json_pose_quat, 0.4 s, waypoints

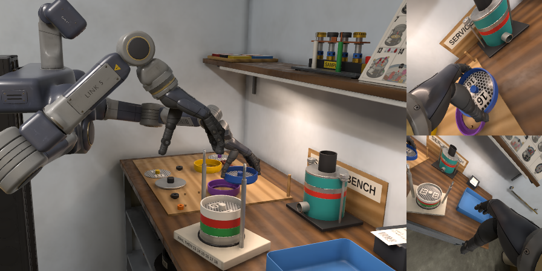R 340 -431 354, 0 0 -100, 100 0 0, 96, tips 15 -12 123, 21 106 124, 4 106 125, -13 107 122, -28 104 102. L 634 54 111, 0 0 -100, -100 -3 0, 96, tips 16 18 120, 21 -115 119, 4 -114 122, -13 -111 120, -28 -105 102. Base. Camera 152 -1256 589, 25 94 -24, 97 -25 2
{"right": {"position": [0.340, -0.431, 0.354], "rotation": [0.001, -0.708, -0.706, 0.000], "gripper": 0.096, "thumb": [0.015, -0.012, 0.123], "index": [0.021, 0.106, 0.124], "middle": [0.004, 0.106, 0.125], "ring": [-0.013, 0.107, 0.122], "little": [-0.028, 0.104, 0.102]}, "left": {"position": [0.634, 0.054, 0.111], "rotation": [0.002, 0.719, -0.695, -0.001], "gripper": 0.096, "thumb": [0.016, 0.018, 0.120], "index": [0.021, -0.115, 0.119], "middle": [0.004, -0.114, 0.122], "ring": [-0.013, -0.111, 0.120], "little": [-0.028, -0.105, 0.102]}, "base": [0.000, 0.000, 0.000]}

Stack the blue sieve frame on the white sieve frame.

{"right": {"position": [0.340, -0.431, 0.355], "rotation": [0.000, -0.707, -0.707, 0.001]}, "left": {"position": [0.637, -0.040, 0.145], "rotation": [0.000, 0.722, -0.692, 0.000], "thumb": [0.012, -0.009, 0.125], "index": [0.020, -0.094, 0.125], "middle": [0.005, -0.099, 0.125], "ring": [-0.012, -0.105, 0.121]}}
